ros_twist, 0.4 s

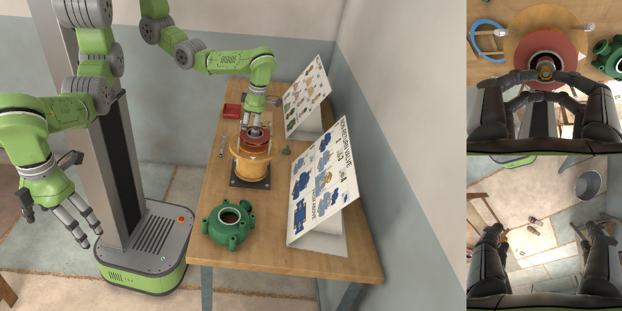R 203 -590 304, 0 0 -100, 99 -17 0, 126, tips 18 -74 147, 18 74 147, -18 74 147, -18 -74 147. L 492 12 217, -7 0 -100, 7 -100 0, 19, tips 18 18 131, 18 -17 131, -18 -7 128, -18 8 128. Base. Camera 619 -923 836, -15 77 -62, 97 23 5

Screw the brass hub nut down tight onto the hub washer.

right_twist: {linear: {x: 0.001, y: 0.000, z: 0.000}, angular: {x: 0.00, y: 0.00, z: 0.00}}
right_gripper: {position: 0.126}
right_thumb: {thumb_x: 0.000, thumb_y: 0.000, thumb_z: 0.000}
right_index: {index_x: 0.000, index_y: 0.000, index_z: 0.000}
right_middle: {middle_x: 0.000, middle_y: 0.000, middle_z: 0.000}
right_ring: {ring_x: 0.000, ring_y: 0.000, ring_z: 0.000}
left_twist: {linear: {x: 0.021, y: -0.033, z: 0.000}, angular: {x: 0.00, y: 0.02, z: 2.18}}
left_gripper: {position: 0.026}
left_thumb: {thumb_x: 0.000, thumb_y: 0.005, thumb_z: -0.002}
left_index: {index_x: 0.000, index_y: -0.006, index_z: 0.000}
left_middle: {middle_x: 0.000, middle_y: -0.026, middle_z: 0.005}
left_ring: {ring_x: 0.000, ring_y: 0.023, ring_z: 0.005}
cmd_vel: {linear: {x: 0.000, y: 0.000}, angular: {z: 0.000}}
